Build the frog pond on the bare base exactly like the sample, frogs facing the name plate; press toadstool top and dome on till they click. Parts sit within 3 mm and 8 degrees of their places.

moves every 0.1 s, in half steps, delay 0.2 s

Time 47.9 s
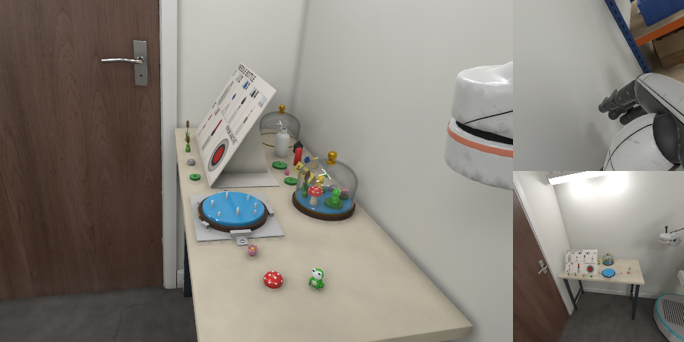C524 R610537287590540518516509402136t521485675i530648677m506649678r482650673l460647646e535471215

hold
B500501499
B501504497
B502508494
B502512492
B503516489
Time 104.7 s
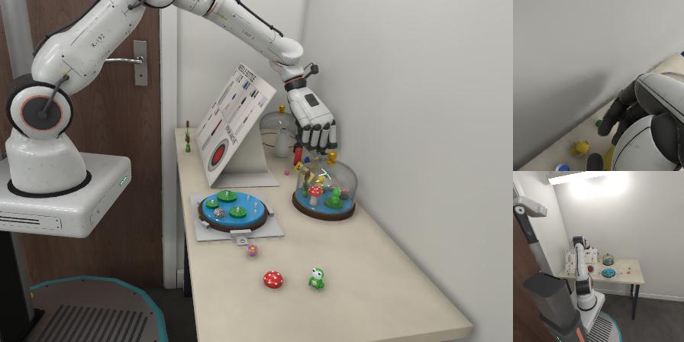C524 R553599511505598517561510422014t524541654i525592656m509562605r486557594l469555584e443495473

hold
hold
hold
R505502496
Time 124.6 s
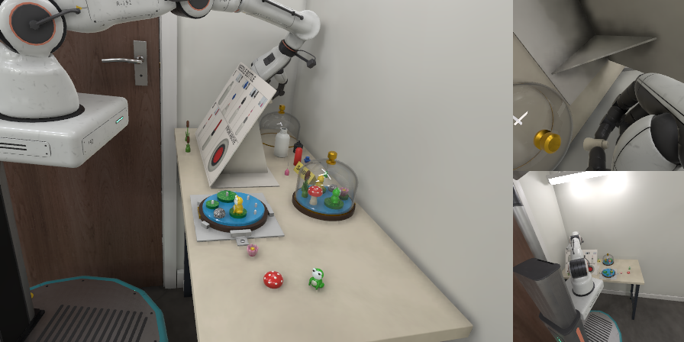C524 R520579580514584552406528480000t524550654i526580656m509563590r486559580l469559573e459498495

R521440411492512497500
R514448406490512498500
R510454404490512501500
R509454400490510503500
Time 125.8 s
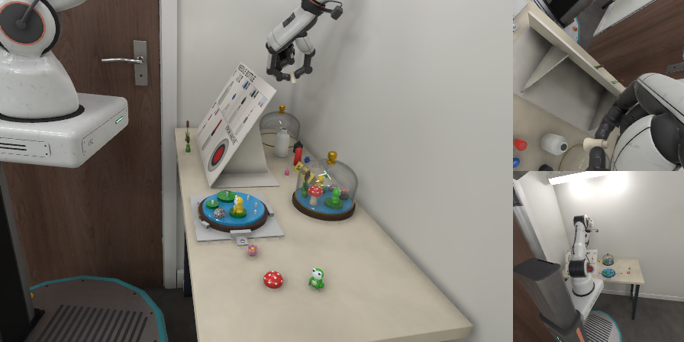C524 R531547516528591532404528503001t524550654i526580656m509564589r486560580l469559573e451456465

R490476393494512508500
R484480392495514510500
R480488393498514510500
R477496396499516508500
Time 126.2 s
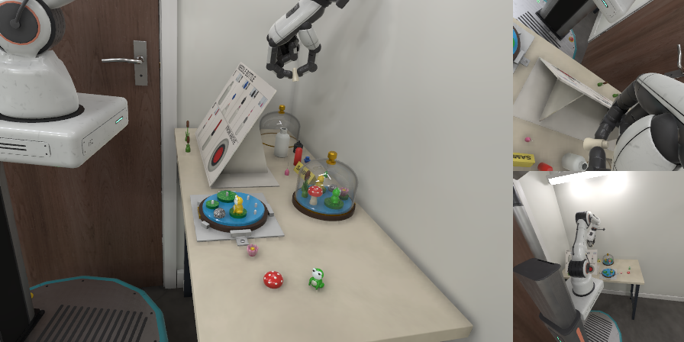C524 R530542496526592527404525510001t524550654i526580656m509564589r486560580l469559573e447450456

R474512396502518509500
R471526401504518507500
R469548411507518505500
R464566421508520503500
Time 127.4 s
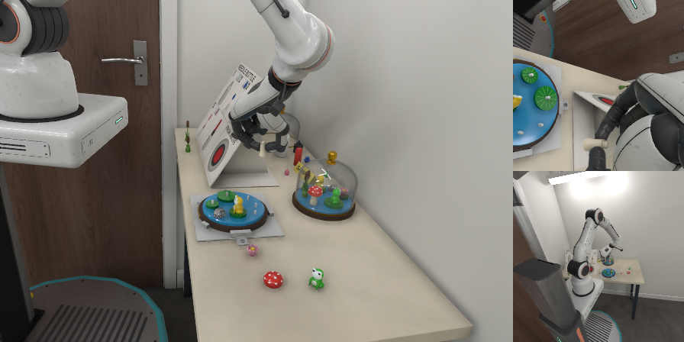C524 R511580448533588534416512552001t524550653i526580656m509564589r486560580l469559573e444447430

R477568485505510496500
R485544492503506497500
R493520495
R496504498
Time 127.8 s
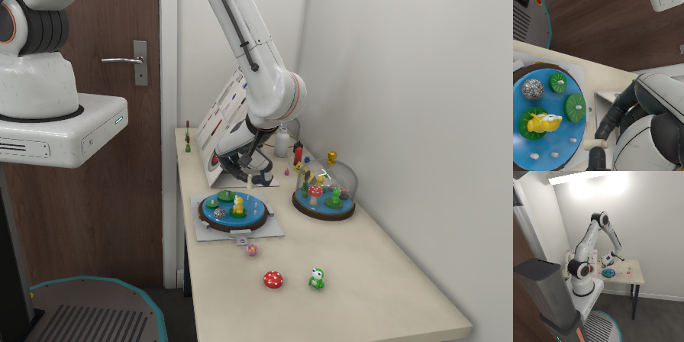C524 R506597444538585535421511560001t524550653i526580656m509564589r486560580l469559573e449453424

hold
hold
hold
hold
R498498501
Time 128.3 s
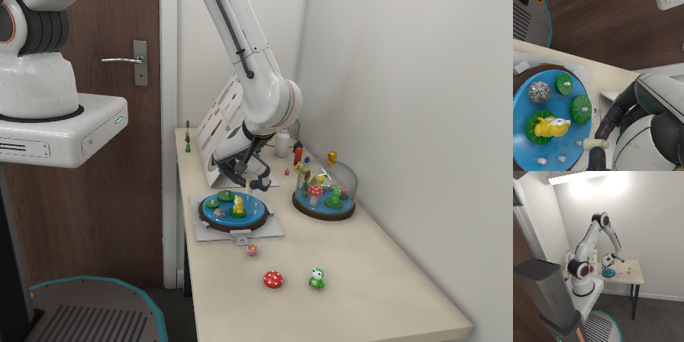C524 R506598444539585535421511561001t524550653i526580656m509564589r486560580l469559573e450454423

R500498503
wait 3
R497500500501500502500
R498504501507500505500
R500508500508500506500
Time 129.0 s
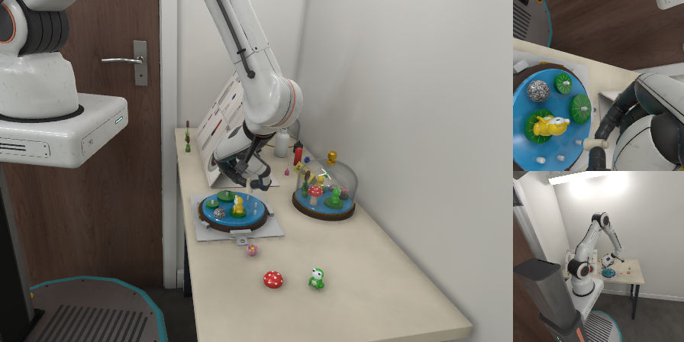C524 R506598444539585535421511561001t524550653i526580656m509564589r486560580l469559573e450454423

R502508499508500509500t501506499i502493496m500500499r500501499
R500508500506500508500
R500510500
R497510500
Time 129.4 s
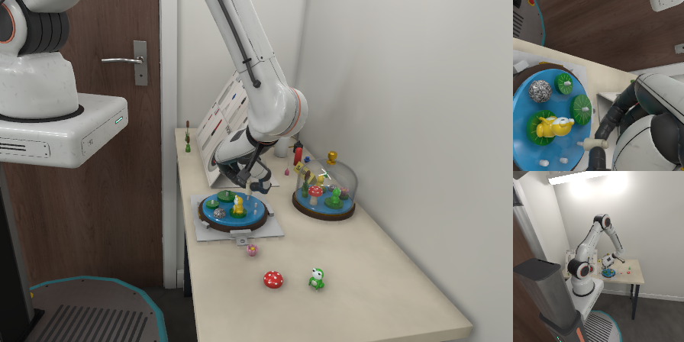C524 R506600444535585539421505561001t524550654i526580656m509564589r486560580l469559573e454458421

R497510500
R497510500
R497510500
R497506500
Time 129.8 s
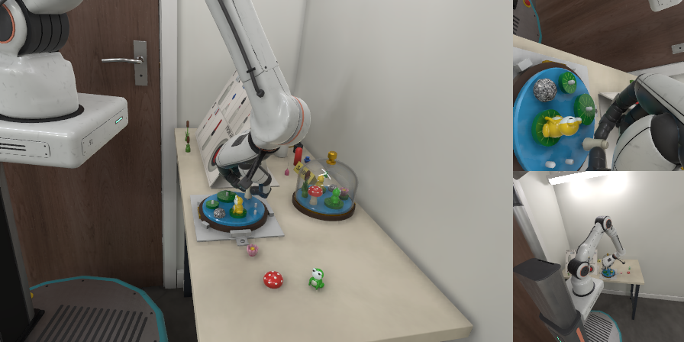C524 R506602444533585540421502561001t524550654i527580656m509564589r486561579l469559573e456461420

hold
R498502501
hold
R497498500
hold
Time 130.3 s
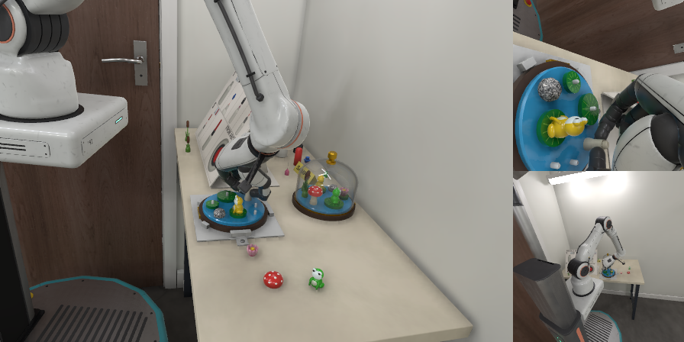C524 R506604444533585540421502561001t524550654i527580656m509564589r486561579l469559573e456461420

hold
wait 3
Rt502505498l500501500
R500498500t501502499i500497498l500501500
Rt500499500i500501500l500499500
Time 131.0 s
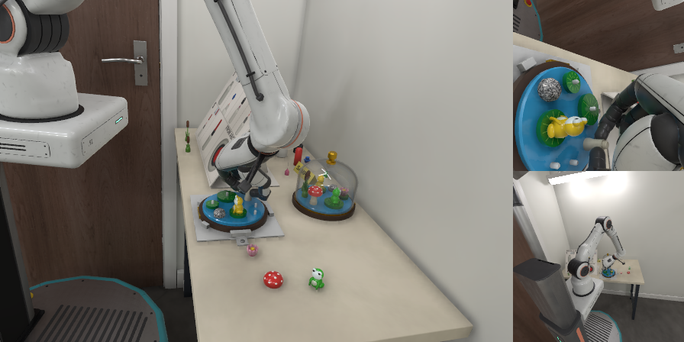C524 R506604444533585540421502561001t524550654i527580656m509564589r486561579l469559573e456461420

Rl500499500
R497498500t500498500i500502500
Rt500498500i500502500l501500500
Rt500496500i500504500
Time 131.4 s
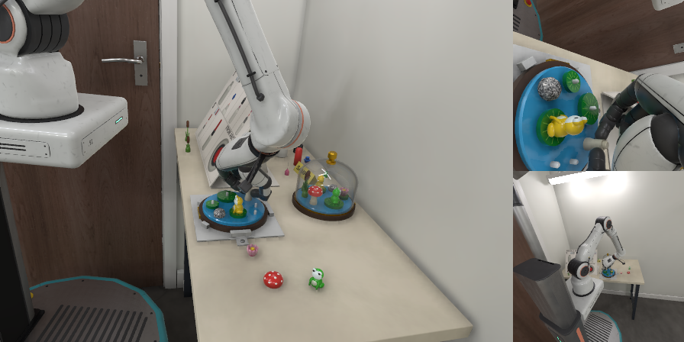C524 R506604444533585540421502561002t524549654i527582656m509564589r486561579l468559572e456461420

Rt500496500i499506500m500498507r500498506l501498505
Rt500498500m500499508r500498505
Rm499501510r500497510l501498508
R497492500i499501500m499500509
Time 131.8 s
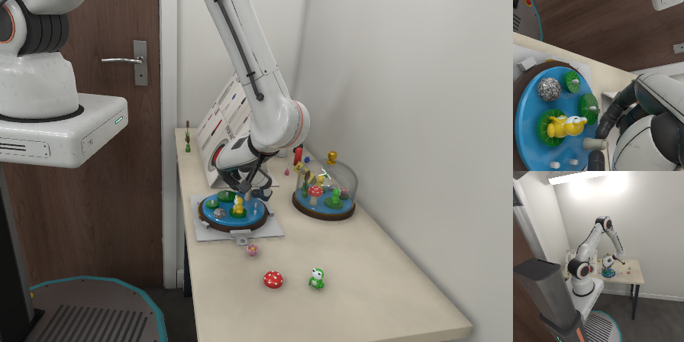C524 R506604444533585540421502561008t524545654i526586656m509563590r486560580l469558573e456461420

R497480500m500499508r500500505l501499505
R498464501m500500503r500500503l501499503
R500446500m500500503r500500503l500500503
R500442500l500500502
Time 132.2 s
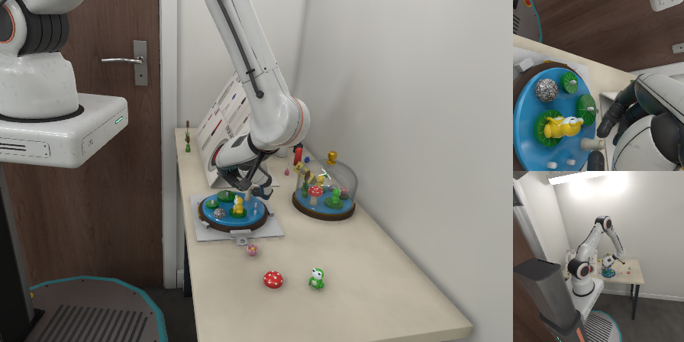C524 R506602444533585540421502561009t524545654i525589656m509562602r486557590l469556581e455460420

R500452500r500500502
R498468501
R497486500
Rl501500500
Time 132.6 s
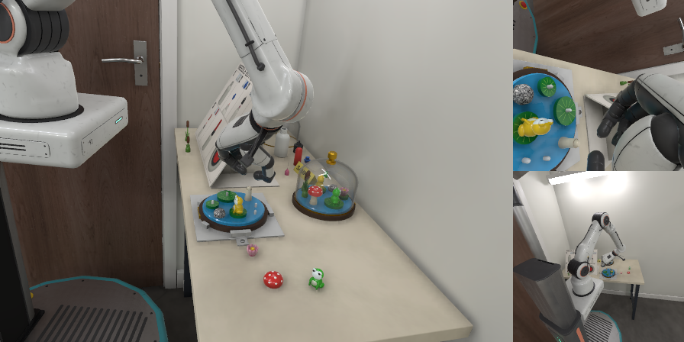C524 R506592444533585540421502561009t524545654i525589656m509562605r486557593l469556584e450454422

hold
hold
hold
R498496501
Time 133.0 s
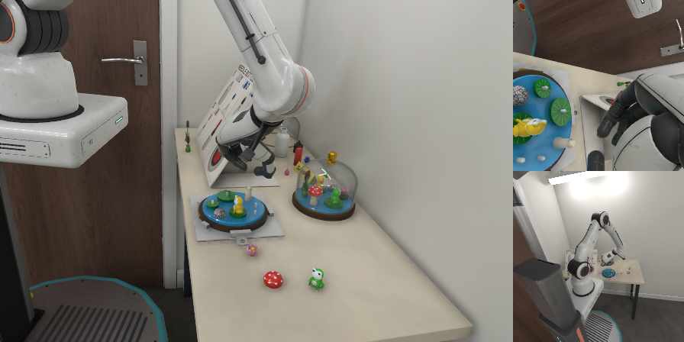C524 R506589444533585540421502561009t524545654i525589656m509562605r486557594l470556584e449453423

Re496502501
hold
Re491508502
Re490510503
Re487512503
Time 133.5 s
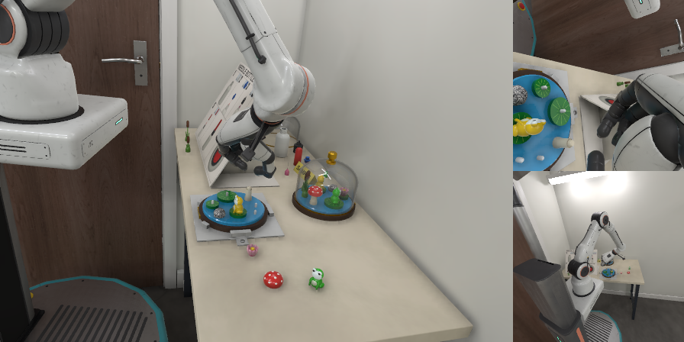C524 R506589445533585540421502561009t524545654i525589656m509562605r486557594l470556584e448453423

R499496498e487512503
Re485516505
Re484518506
Re482520507
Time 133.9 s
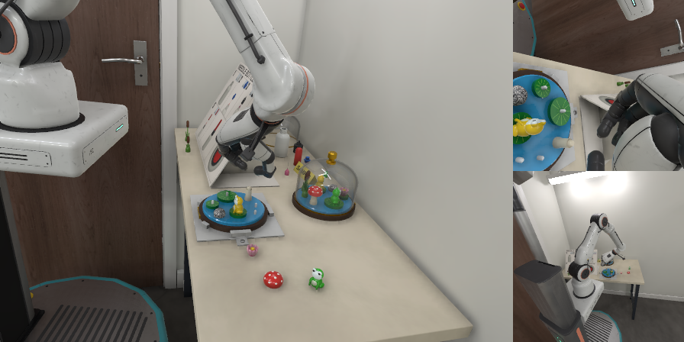C524 R506589445533585540421502561009t524545654i525589656m509562605r486557594l470556584e446456424

Re481520506
Re481522506
Re481524506
R498496501e480526507
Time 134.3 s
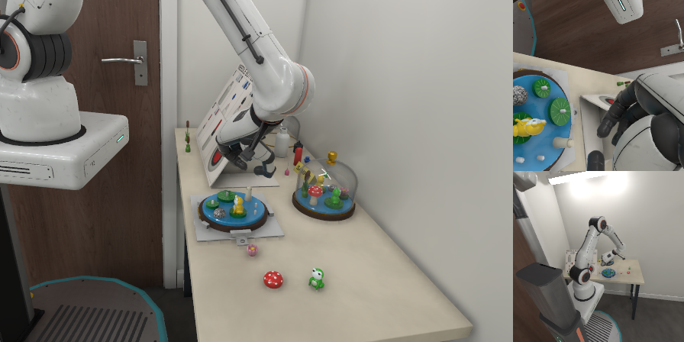C524 R506589444533585540421502561009t524545654i525589656m509562605r486557594l470556584e442460425

Re480528507
R497498500e480528507
Re481528506
Re484530506
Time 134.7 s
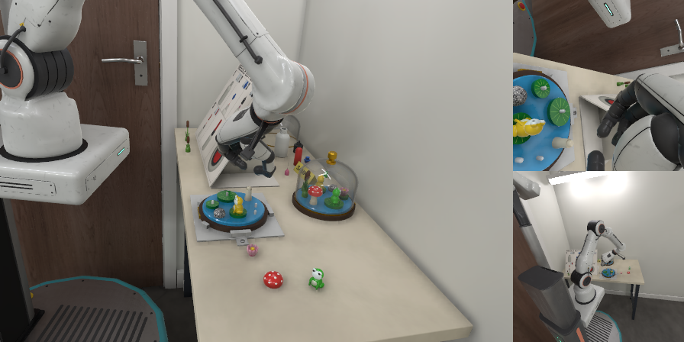C524 R506589445533585540421502561009t524545654i525589656m509562605r486557594l470556584e437465426

Re484530506
Re484530506
Re484530506
Re484532506
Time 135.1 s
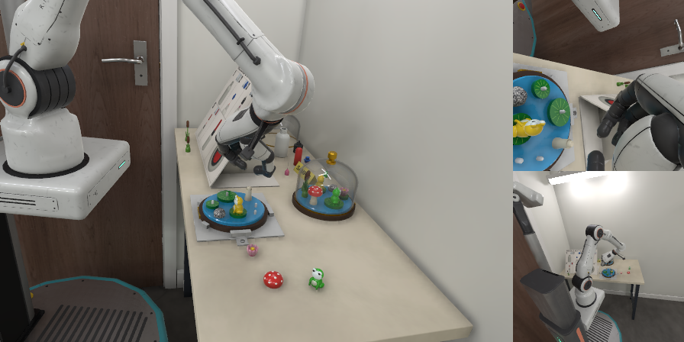C524 R506589444533585540421502561009t524545654i525589656m509562605r486557594l470556584e433471428

Re484532506
Re484532506
Re485532505
Re485532505
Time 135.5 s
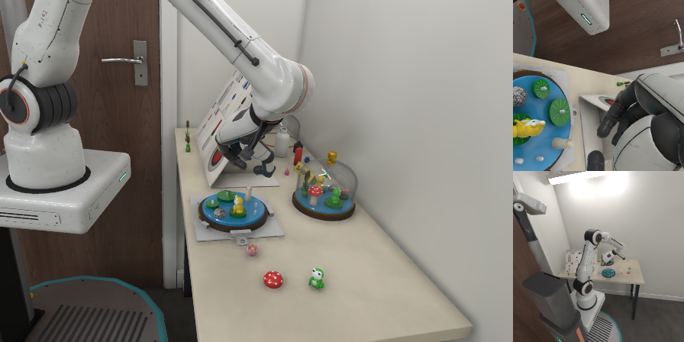C524 R506589444533585540421502561009t524545654i525589656m509562605r486557594l470556584e429478429

Re485534505
R498500501e485536505
Re488534505
Re491528502
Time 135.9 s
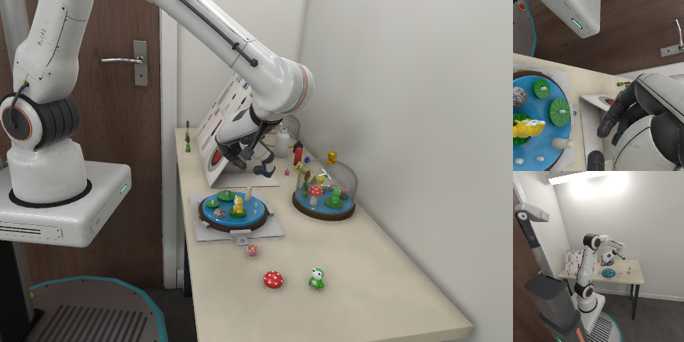C524 R506589444533585540421502561009t524545654i525589656m509562605r486557594l470556584e425485430

Re494522502
R499500498e496518501
Re496516501
hold
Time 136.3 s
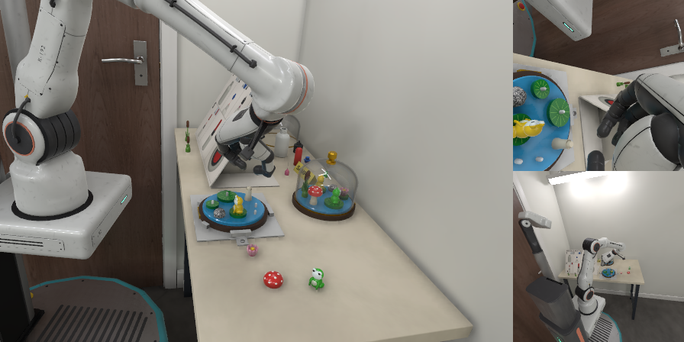C524 R506589445533585540421502561009t524545654i525589656m509562605r486557594l470556584e422491431

Re498510501
hold
hold
hold
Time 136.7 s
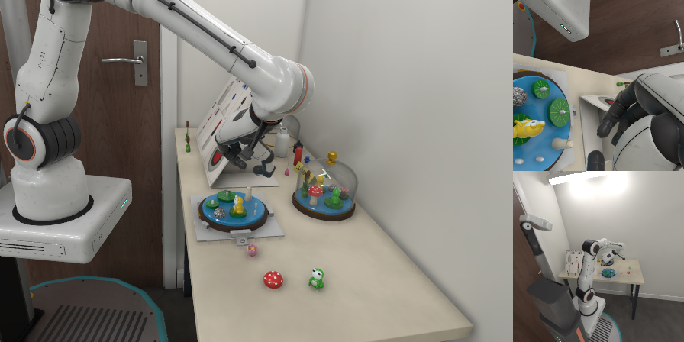C524 R506589444533585540421502561009t524545654i525589656m509562605r486557594l470556584e422494431

hold
R499500496498494501500t500497500i499502500
R500500487495488504500t500492500i499507500
R500500476490482506500i499507500
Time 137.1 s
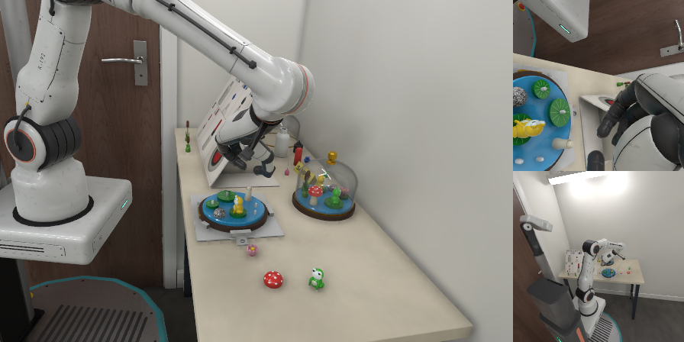C524 R506589444533585540420502561009t524545654i525589656m509562605r486557594l470556584e422494431

R502500469485476507500
R503500466484472509500
R501500465482470510500
R502500462481468508500
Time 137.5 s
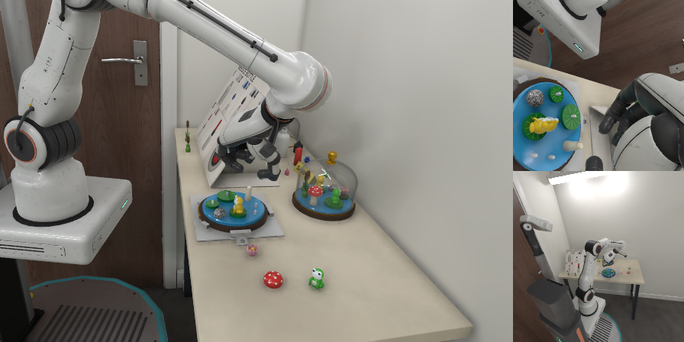C524 R506589439524589538413502550020t524537654i524596657m509562605r486557594l470556584e427496430

R503502463481468506500
R503502463480468504500
R503500463478468505500
R502500462479468503500
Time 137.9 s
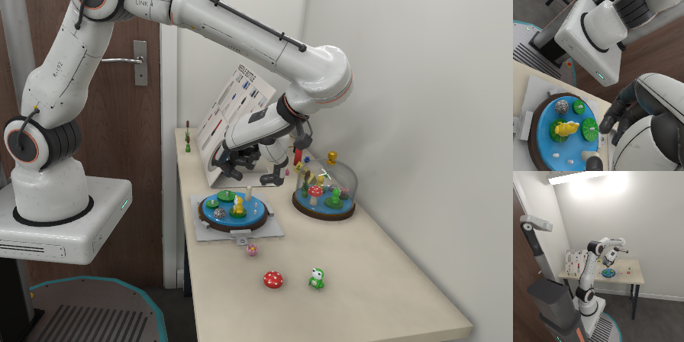C524 R506589430510595530403503525021t524537654i524596657m509562605r486557594l470555584e434500430

R502500462479468503500
R500500463480468501500
R500502463479468500500
R499502462479468497500
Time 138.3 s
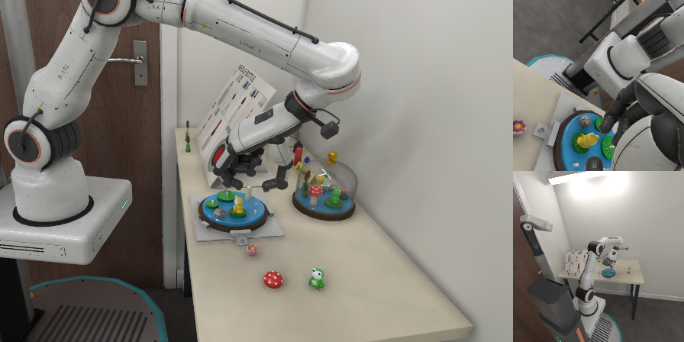C524 R506590422504598519400503503021t524537654i524597657m509562605r486557594l470556584e438502432

R500500460479468497500
R500502460480468496500
R500504463482468494500
R499508464481468493500
